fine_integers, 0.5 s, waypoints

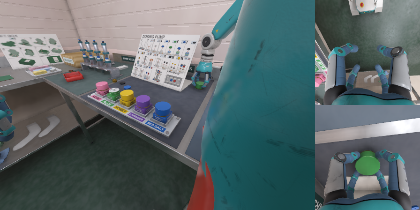R 224 -696 26, 0 0 -100, 79 62 0, 51, tips 0 -32 123, 33 0 123, 0 33 123, -32 0 124. L 425 -11 137, 0 0 -100, -63 78 0, 61, tips 0 37 123, 37 0 123, 0 -37 123, -37 0 123. Base. Head -57 34. Camera 124 -75 273, 45 -69 -57, -84 -54 0
22445,-69573,2627,13700,28206,-30,5124,0,-3178,12308,3253,0,12302,0,3286,12345,-3225,0,12358,42539,-1063,13710,-10434,29607,-20,6058,0,3708,12317,3685,0,12289,0,-3690,12273,-3667,0,12277,0,0,0,-9998,6017

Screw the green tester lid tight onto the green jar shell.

22343,-69119,12148,13649,28239,5,3416,0,-2388,12012,1942,0,11907,0,1841,11870,-1715,0,11853,42566,-1053,13701,-10336,29644,-15,6085,0,3632,12316,3569,0,12284,0,-3669,12274,-3623,0,12274,60,-5,9,-9983,6017
